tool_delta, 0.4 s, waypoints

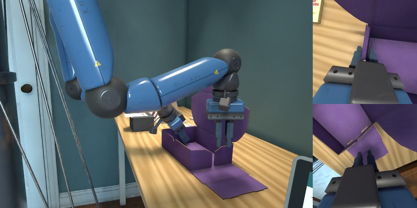R 193 205 586, 4 100 7, 99 -3 -13, 17. L 115 283 858, 49 80 35, 33 20 -92, 24. Base. Camera 309, 0 16 99, 100 0 0

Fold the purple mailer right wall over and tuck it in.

R436533519497497572483 L493501508502503499499 B500500500
